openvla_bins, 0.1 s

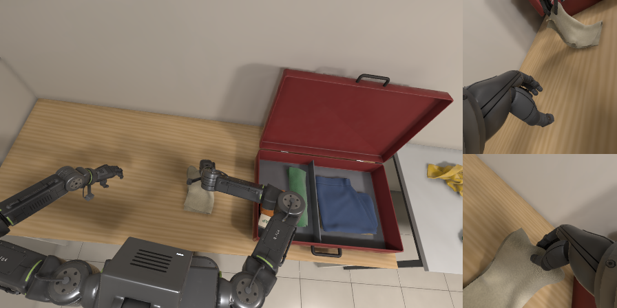R -131 81 1085, -22 42 88, -6 -91 42, 5, tips 16 33 103, 18 51 106, 4 50 105, -11 44 103, -23 45 92. L -495 115 1018, -12 45 89, -71 58 -39, 50, tips 12 -9 104, 18 -71 105, 3 -71 105, -11 -71 102, -22 -70 93. Base. Camera 1965, 12 -44 -89

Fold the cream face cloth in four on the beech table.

129 128 122 129 126 125 0 128 128 128 128 128 128 128 128 128 128 128 128 128 128 128 128 128 128 128 128 128 157 128 128 128 128 128 128 128 128 128 128 128 128 128 128 128 128 128 128
